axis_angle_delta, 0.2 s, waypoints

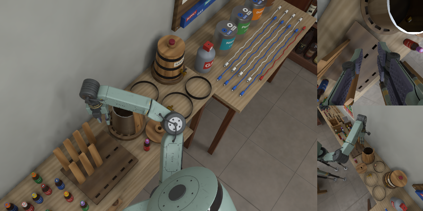R 668 142 204, -5 -12 -99, -31 -94 13, 27. Base. Camera -23 193 1496, 46 -21 -86, -33 -94 6

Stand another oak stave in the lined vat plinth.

position: -7.5 6.6 0.6; rotation: -0.02 0.02 -1.00 37.9
base: 0.0 0.0 0.0
